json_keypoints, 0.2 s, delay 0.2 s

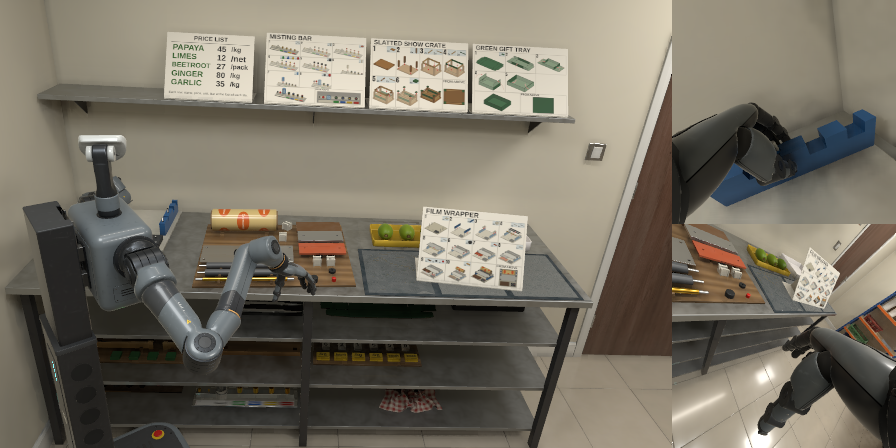R 490 -303 187, 0 0 -100, 100 -1 0, 96, tips 17 -13 122, 29 106 123, 6 107 125, -18 107 121. L 192 904 69, -1 36 -93, 84 -51 -21, 23, tips 17 -27 124, 25 -67 124, 6 -66 124, -14 -42 56. Base. Camera -317 -1502 1131, 57 70 -43, 79 -61 6
{"right": {"points": [489.7, -302.5, 307.1, 431.5, -302.6, 187.2, 547.5, -303.6, 187.0], "thumb": [16.8, -12.7, 121.9], "index": [29.1, 106.0, 123.5], "middle": [5.6, 107.0, 124.6], "ring": [-18.0, 106.8, 121.1]}, "left": {"points": [192.6, 860.6, 180.5, 209.6, 893.2, 64.3, 173.5, 915.2, 73.2], "thumb": [16.5, -26.7, 123.6], "index": [25.3, -66.5, 124.2], "middle": [5.6, -66.3, 124.4], "ring": [-13.5, -42.4, 56.2]}, "base": [0.0, 0.0, 0.000]}

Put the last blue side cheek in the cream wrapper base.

{"right": {"points": [489.9, -302.7, 307.0, 431.7, -302.8, 187.1, 547.7, -303.8, 187.0]}, "left": {"points": [192.7, 860.5, 180.2, 215.2, 889.8, 62.6, 168.2, 918.4, 74.2], "thumb": [16.5, -21.1, 123.6], "index": [26.3, -72.5, 124.2], "middle": [5.6, -72.3, 124.4], "ring": [-13.5, -41.4, 61.2]}}
